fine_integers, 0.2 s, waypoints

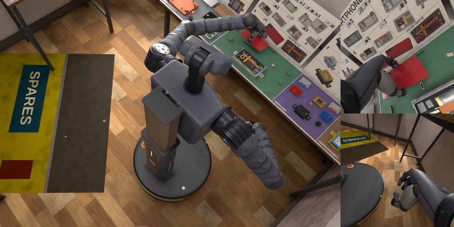R 292 -141 597, -32 12 -94, 34 94 1, 10, tips 17 29 106, 18 64 108, 7 43 75, -10 40 66, -21 39 60. L 680 104 867, 1 -2 -100, -100 6 -1, 74, tips 15 -2 125, 24 -90 125, 6 -92 125, -10 -43 56, -22 -42 51. Base. Camera -400 -314 2164, 29 27 -92, 74 -67 4
29173,-14053,59672,-4827,-27536,-940,993,1714,2897,10618,1758,6449,10787,660,4331,7459,-967,4015,6588,-2130,3896,5968,68041,10399,86731,21498,-22852,306,7404,1487,-200,12454,2408,-9046,12540,620,-9162,12519,-996,-4323,5566,-2171,-4204,5118,0,0,0

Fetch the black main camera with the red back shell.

29148,-14007,59661,-4784,-27510,-938,1050,1718,2890,10619,1773,6508,10751,657,4333,7470,-1049,3975,6584,-2155,3892,5928,59345,14192,88731,19024,-24373,640,5906,1570,-1201,12513,2295,-8420,12536,614,-8919,12520,-1009,-4353,5539,-2104,-4120,5180,1,4,11
